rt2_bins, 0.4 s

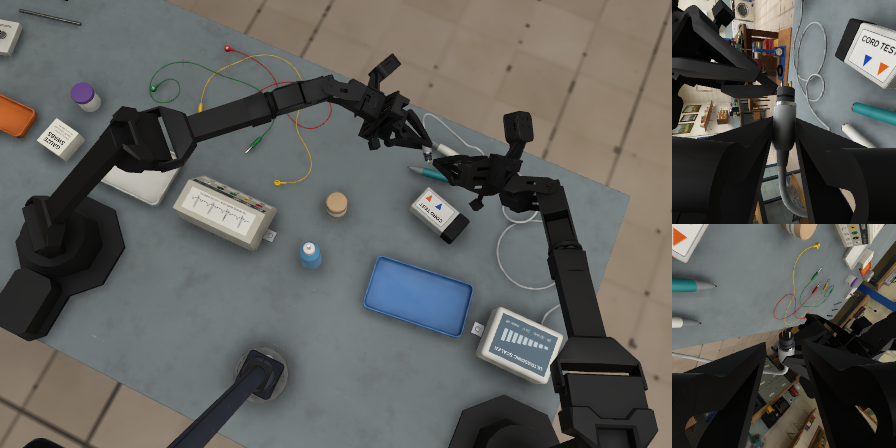R 466 -143 189, 17 83 -54, -53 53 65, 27. L 491 -98 178, 7 -94 -35, -1 35 -94, 14. Camera 45 -130 1106, 25 12 -96, 43 -90 0

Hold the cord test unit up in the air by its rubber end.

0 115 97 115 95 102 152 29 128 128 128 128 128 128 238
